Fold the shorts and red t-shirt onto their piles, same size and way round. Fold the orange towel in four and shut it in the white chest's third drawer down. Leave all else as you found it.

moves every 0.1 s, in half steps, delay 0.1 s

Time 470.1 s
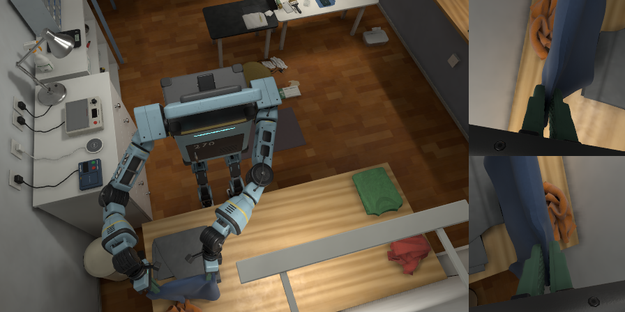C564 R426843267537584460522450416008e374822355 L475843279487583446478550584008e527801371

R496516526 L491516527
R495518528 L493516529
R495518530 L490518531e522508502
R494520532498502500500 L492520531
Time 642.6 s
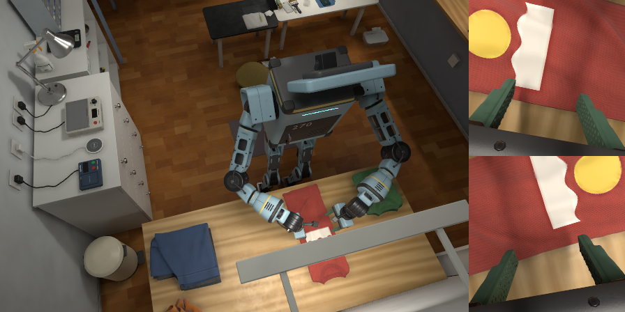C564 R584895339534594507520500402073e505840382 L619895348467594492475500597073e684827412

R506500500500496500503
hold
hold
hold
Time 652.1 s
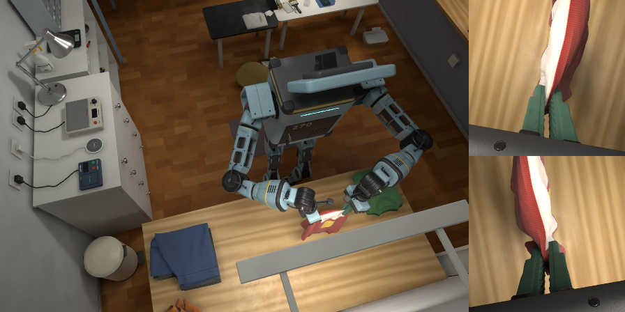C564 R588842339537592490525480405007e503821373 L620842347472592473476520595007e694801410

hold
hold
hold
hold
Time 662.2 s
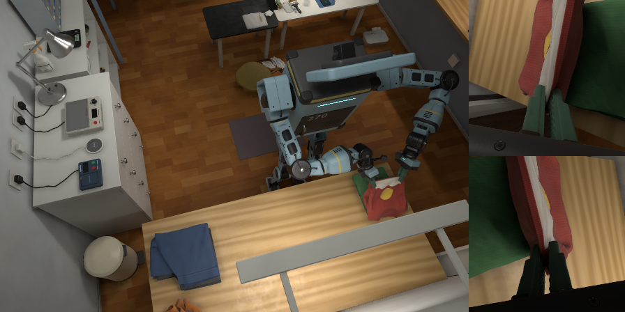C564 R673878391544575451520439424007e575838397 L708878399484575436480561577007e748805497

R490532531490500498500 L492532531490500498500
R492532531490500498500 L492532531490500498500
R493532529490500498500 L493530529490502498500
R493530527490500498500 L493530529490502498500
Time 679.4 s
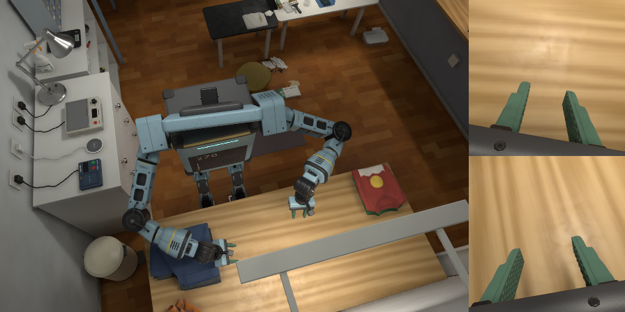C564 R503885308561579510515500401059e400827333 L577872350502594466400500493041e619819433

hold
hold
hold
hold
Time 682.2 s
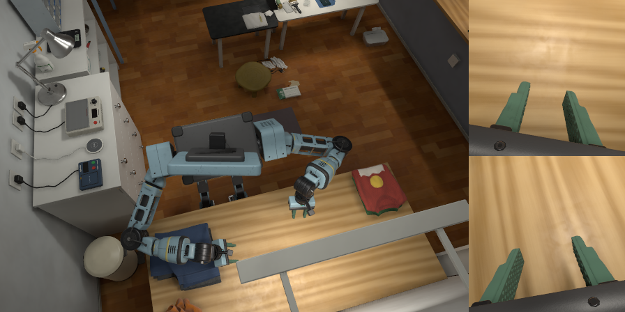C564 R503885308561578509515500401059e394851318 L577872350502594466400500493041e625840424

hold
hold
hold
hold
R492500494502506502500 L498502498500502500500
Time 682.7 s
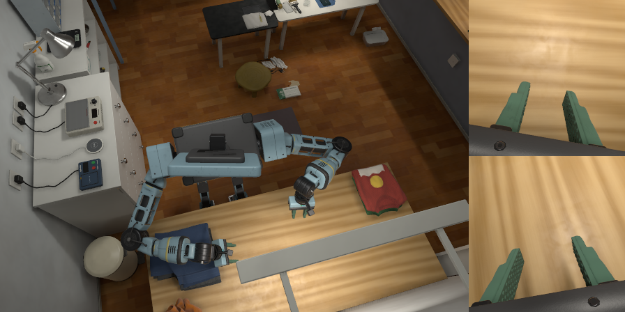C564 R503885308561579510515500401059e394851317 L577872350502594466400500493041e626841424

R486498486502514504500 L494500496498506500500
R482496480502518506500 L492500494498508502500
R482494478504520506500 L492500496498508502500
R480494478506522506500 L492500496498508500500
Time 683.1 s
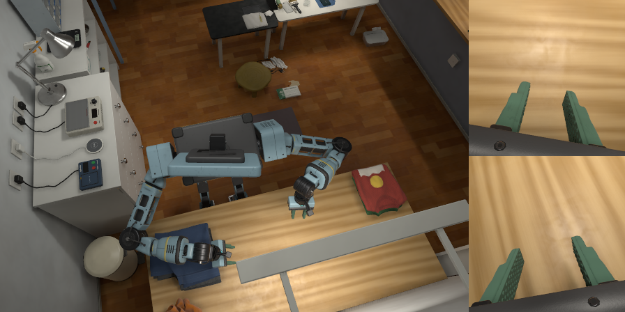C564 R500885305560580505507502400059e393850318 L576872349501594465400500497041e625842423

R478494476506524506500 L492500494498510500500
R474492474504524506500 L490500494498512502500
R474492472506526508500 L490500494496512502500
R472492470506528508500 L490500494496512500500
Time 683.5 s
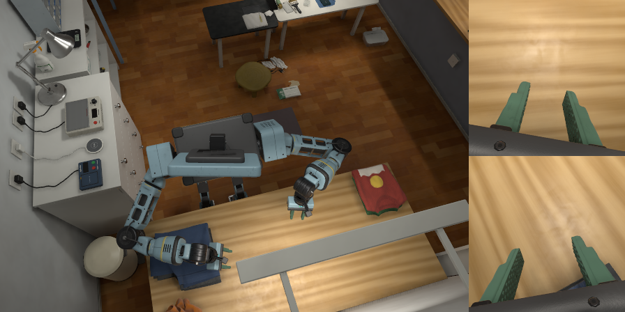C564 R495883300557582499489505401059e390848318 L574872348497593464400499504041e625842423

R470492468506530508497 L488500494498512500500
R470492468506530508500 L486498492498512502500
R468492468506532508500 L488498492496514502500
R468490466506532508500 L488500492496514500500
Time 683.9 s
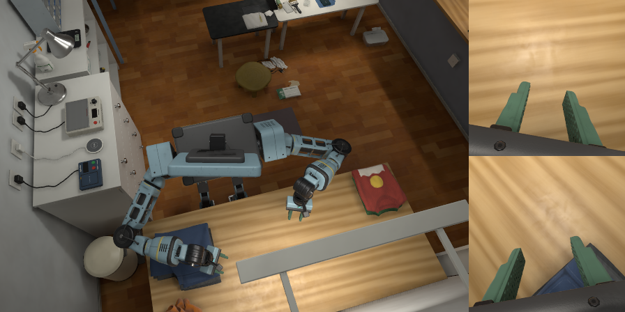C564 R489881293550586491468509406056e388845318 L572872346493592462401498513041e625843422

R466490466508532510500 L488500494496514500500
R466492466508532510500 L488500492496514502500
R468490468506534510500 L488498492496514502500
R466490466506534510500e498478496 L486498492498514500500
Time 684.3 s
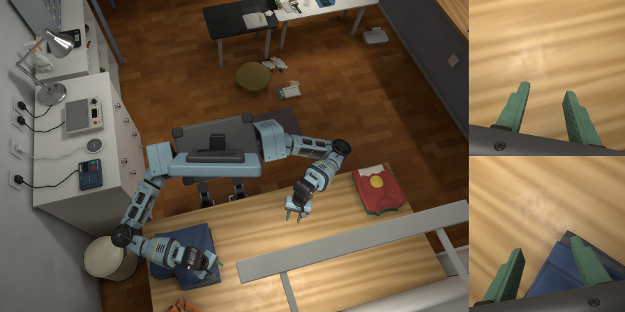C564 R482879286542590484446511417056e387843318 L569872345489591460403498524041e625844422

R466490466508534508497 L486498492496514500500
R466490466508534508500 L488500494496514502500
R466488468506532510500 L488498494496514502500
R468490470506532510500 L488500492498514502500
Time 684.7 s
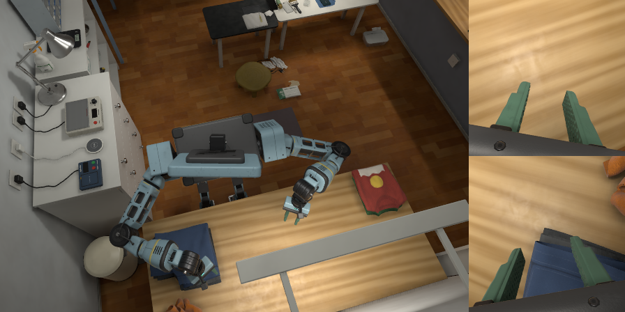C564 R474877279531593480426511434056e387839318 L566871343484590459406499534041e625846420

R468492470506532508496 L488500492498514500500
R468490470506530508500 L488500494496512500500
R468490470506530508500 L488498494496512500500
R470492474506528508500 L488498494498512502500
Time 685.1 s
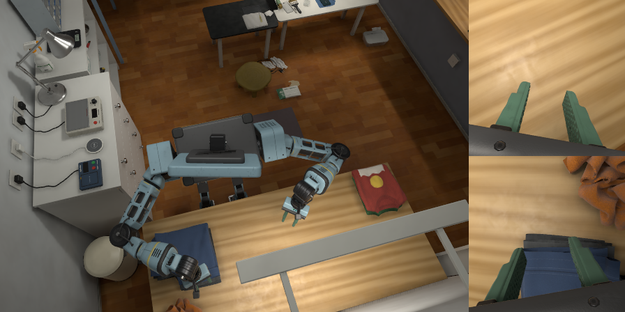C564 R467874272520596478412508454052e388836317 L564871342479589459410499543041e624847418

R472492474506526508500 L490500494498512502500
R474492476506526508500 L490500494496512502500
R476492478504524508500 L490500496496510500500
R476492480504522506500 L492500496498508500500
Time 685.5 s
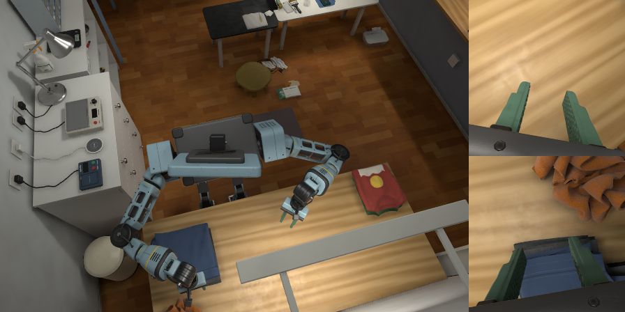C564 R461872267510597480404504473052e390834316 L561871340474587459414499552041e624848417

R478492480504522506500 L492498496498508500500
R482494482504518504500 L494498496498508500500
R484496486504514504500e508488496 L494500496498508500500
R490498492502510502500e504492498
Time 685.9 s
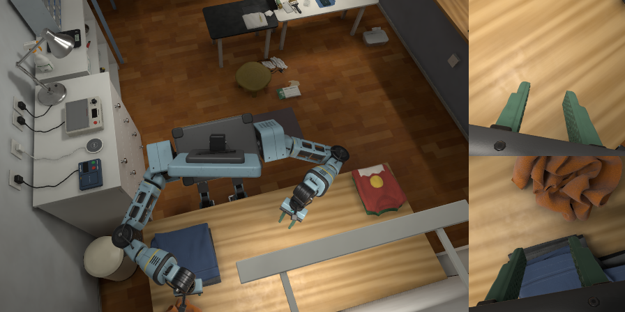C564 R456871263503598482401501489052e392832315 L560871340472587459418500557041e624849416

Re500494500
hold
hold
R506508494496506502500
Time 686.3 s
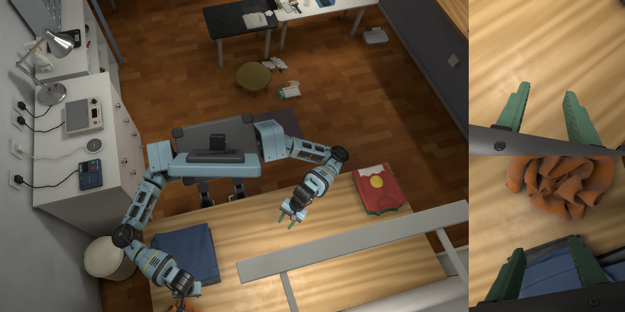C564 R455870262501598483400500493052e392831315 L559871339471587459419500558041e623850416

R512516486494512502500
R518524482492518500500 L500500500
R520524480490522500500
R520528478488524500500
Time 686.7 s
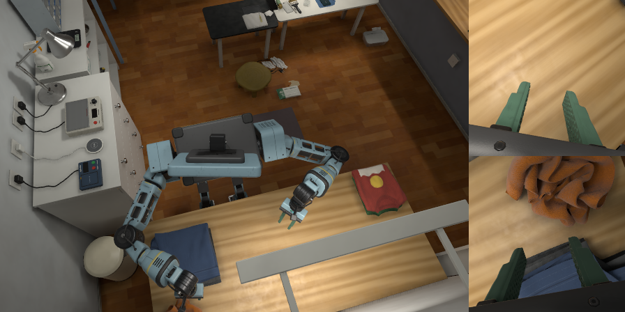C564 R457874259499598479400499501052e395832314 L559871339471587459419500558041e623850416

R522530474486524500500
R524534474486526502500
R526532472486528502500
R526534472486530502500
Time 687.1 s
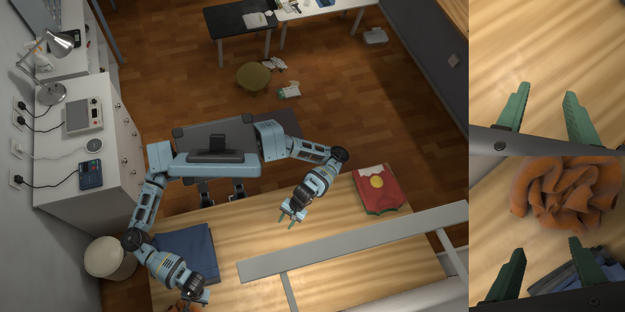C564 R462880254493595471402499520052e401835312 L559871339471587459419500558041e623850416

R524536472486530500500
R524534472484528500500
R524532472484528502500
R524532476486528502500
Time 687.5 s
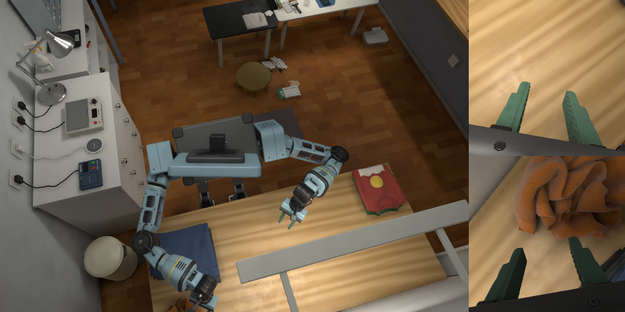C564 R467887248485592463409502541052e411839311 L559871339471587459419500558041e623850416

R524532476488526500500
R522528478488524500500
R518526480488522502500
R516522482490520502500
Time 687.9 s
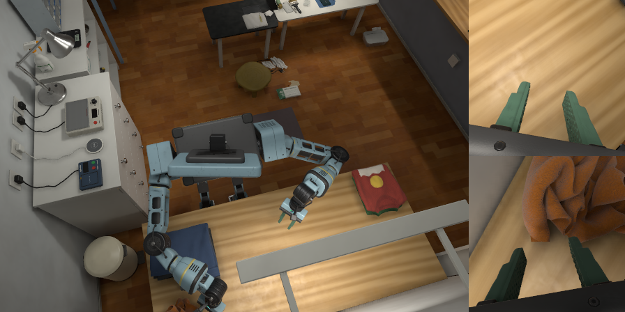C564 R472894243476588458418505558052e423842311 L559871339471587459419500558041e623850416

R514518486492516500500
R508510492
R502504496498502500500
hold
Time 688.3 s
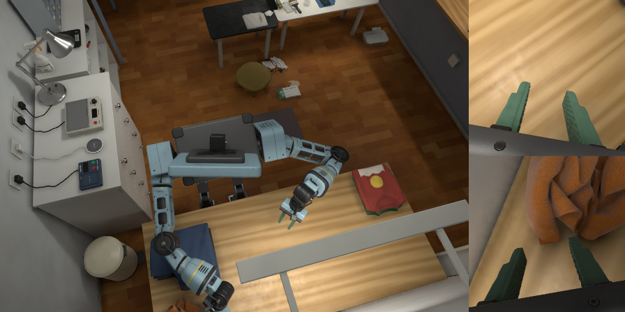C564 R474898240471585456425508566052e431844312 L559871339471587459419500558041e623850416

hold
R496510496e498496498
R492520492500500500504
R490526488
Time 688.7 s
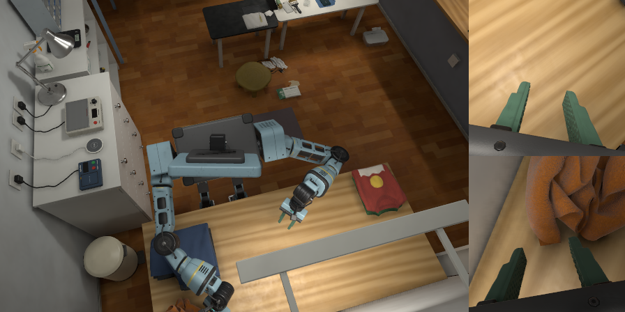C564 R474899239471585456425508566052e431844312 L559871339471587459419500558041e623850415

R490532486500500500503
R490534486
R488534486
R490530486
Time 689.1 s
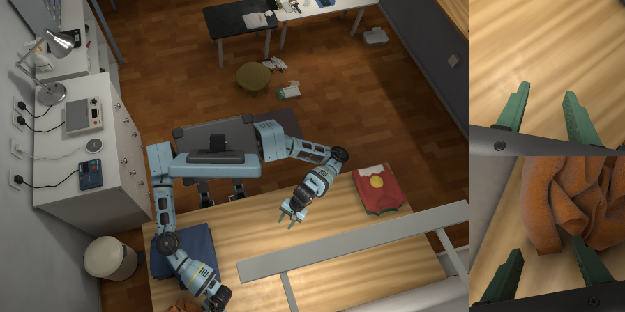C564 R472906236471585456425508566058e432847312 L559871339471587459419500558041e623850415

R492524488500500498500
R496514494
hold
hold
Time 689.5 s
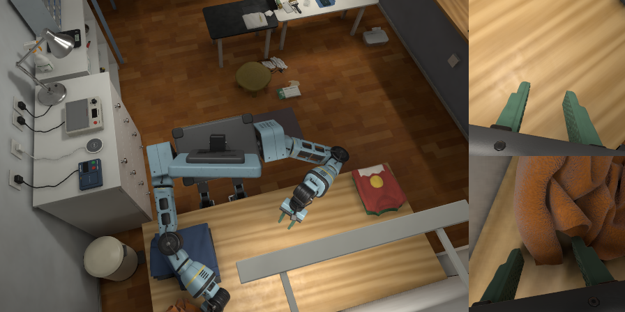C564 R470910234471585456426509566058e434849313 L559871339471587459419500558041e623850415

hold
R500500500500500500460
R500500500500500500460
R500500500500500500460
R500500500500500500490
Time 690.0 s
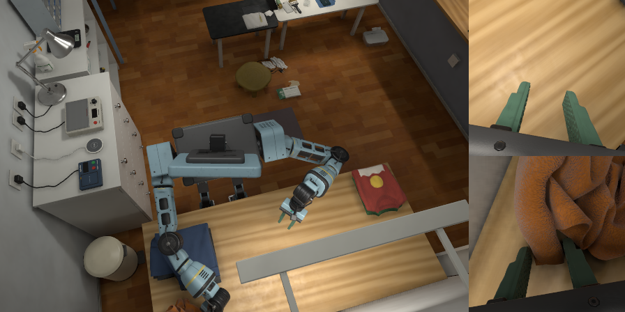C564 R470910234471585456426509566031e434849313 L559871339471587459419500558041e623850415

R500500500500500500490
R500500500500500500490
R500500500500500500490
R500500500500500500493
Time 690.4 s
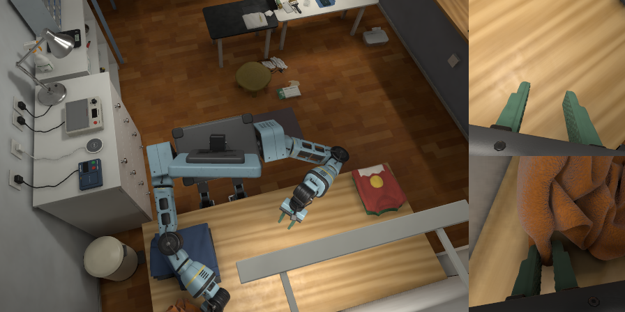C564 R470910234471585456426509566017e434849313 L559871339471587459419500558041e623850415

R500500500500500500493
hold
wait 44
R500484502
R502470502498498502500
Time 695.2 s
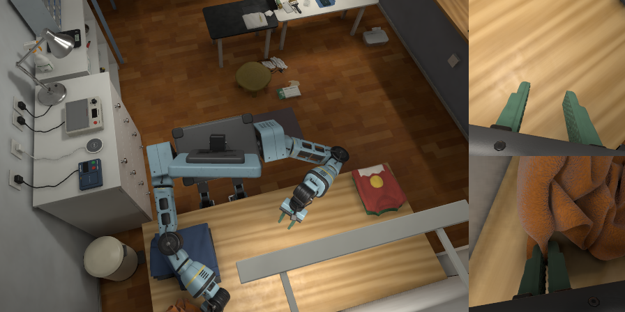C564 R470910234471585456425509566005e434849313 L559871339471587459419500558041e623850415

R502460502498496502500
R502460504498494502500
R502456504498496502500
R502454506498496504500
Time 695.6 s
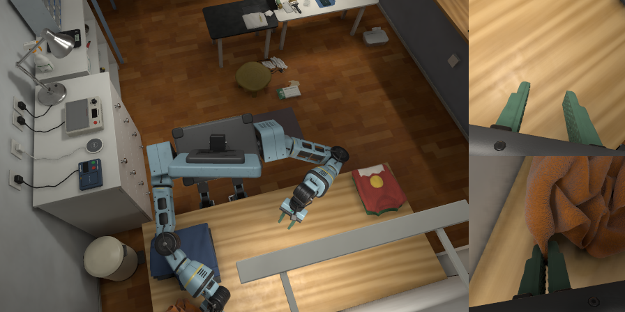C564 R471903235471584454424509564005e430846312 L559871339471587459419500558041e623850415

R504450506498494504500e488470494
R504448506496494504500
R506446508496494502500
R506444508498494504500
